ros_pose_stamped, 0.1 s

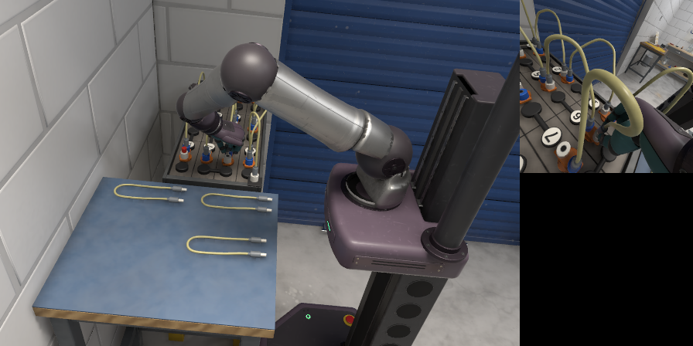R 413 -281 65, 8 -28 -96, -94 -34 2, 1, tips 14 35 124, 16 58 125, 6 45 63, -10 43 55, -22 42 51. Base. Camera 332 763 792, -2 -79 -61, -100 -5 9
pose: {position: {x: 0.4128, y: -0.2812, z: 0.0653}, orientation: {x: 0.812, y: -0.565, z: 0.114, w: 0.093}}
gripper: {position: 0.0013}
thumb: {thumb_x: 0.0143, thumb_y: 0.0353, thumb_z: 0.1242}
index: {index_x: 0.0158, index_y: 0.0584, index_z: 0.1248}
middle: {middle_x: 0.0061, middle_y: 0.0450, middle_z: 0.0628}
ring: {ring_x: -0.0099, ring_y: 0.0434, ring_z: 0.0555}
little: {little_x: -0.0217, little_y: 0.0419, little_z: 0.0507}
base: {forward: 0.0000, left: 0.0000, turn_left: 0.000}

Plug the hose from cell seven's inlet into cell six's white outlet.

pose: {position: {x: 0.4124, y: -0.2807, z: 0.0679}, orientation: {x: 0.812, y: -0.565, z: 0.114, w: 0.093}}
gripper: {position: 0.0000}
thumb: {thumb_x: 0.0153, thumb_y: 0.0433, thumb_z: 0.1222}
index: {index_x: 0.0168, index_y: 0.0514, index_z: 0.1228}
middle: {middle_x: 0.0061, middle_y: 0.0451, middle_z: 0.0629}
ring: {ring_x: -0.0102, ring_y: 0.0428, ring_z: 0.0557}
little: {little_x: -0.0213, little_y: 0.0419, little_z: 0.0507}
base: {forward: -0.0001, left: 0.0001, turn_left: 0.000}
